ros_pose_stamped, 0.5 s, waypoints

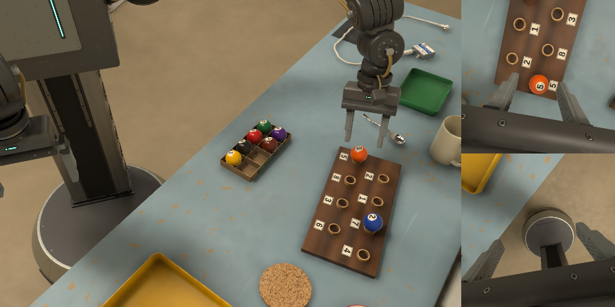R 456 8 995, 0 0 -100, 0 -100 0, 110. L 423 663 878, 30 -8 -95, -62 -78 -13, 58. Camera 965 197 1554, -64 19 -75, 28 96 0
right_pose: {position: {x: 0.4556, y: 0.0076, z: 0.9953}, orientation: {x: 1.000, y: 0.000, z: 0.001, w: 0.000}}
right_gripper: {position: 0.1100}
left_pose: {position: {x: 0.4233, y: 0.6634, z: 0.8777}, orientation: {x: -0.929, y: 0.334, z: -0.158, w: 0.015}}
left_gripper: {position: 0.0582}

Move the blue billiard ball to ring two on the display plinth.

right_pose: {position: {x: 0.4569, y: 0.0080, z: 0.9946}, orientation: {x: 1.000, y: 0.000, z: 0.000, w: 0.001}}
left_pose: {position: {x: 0.5860, y: 0.6088, z: 0.8602}, orientation: {x: -0.928, y: 0.337, z: -0.157, w: 0.013}}
